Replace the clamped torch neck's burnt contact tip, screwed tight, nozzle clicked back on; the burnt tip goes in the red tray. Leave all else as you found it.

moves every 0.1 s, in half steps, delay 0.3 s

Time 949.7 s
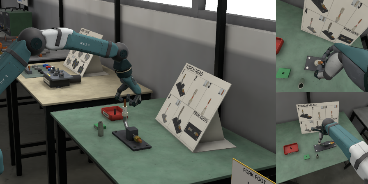C515 R488635708460590517591540501015t517525607i517567608m506543572e409561649

Rt501502500i500499500
Ri500499500
hold
R500498500500498500500
R500498498498490498500
R497500496493476497500
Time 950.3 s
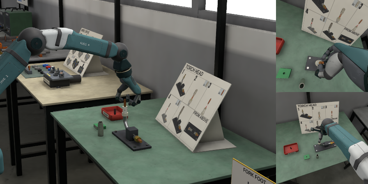C515 R488635709460590517591540501011t517528607i517566608m507543574e409561649

R499500496489454494500
R500500502484434491500
R501500506481418487500
R499500506479410486500
R499498504481414487500
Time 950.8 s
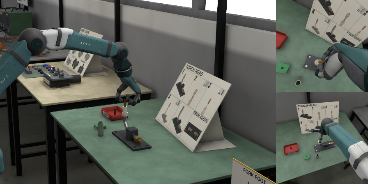C515 R488635708460592505591538517011t517529607i517565608m507543574e409561650

R498500502484424489500
R498500502486436491500
R496500503488448492500
R498500502493464495500
R498500502495478497500
